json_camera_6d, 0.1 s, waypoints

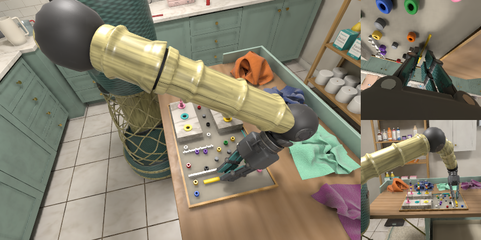R 143 158 537, -51 66 55, 21 72 -66, 15. Camera 1383, -11 -66 -75
{"arm": {"position": [0.143, 0.158, 0.537], "rotation": [0.833, 0.224, 0.505, 0.209, 0.719, -0.663], "gripper": 0.015}}

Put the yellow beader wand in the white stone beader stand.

{"arm": {"position": [0.143, 0.161, 0.542], "rotation": [0.836, 0.221, 0.502, 0.208, 0.719, -0.663], "gripper": 0.015}}
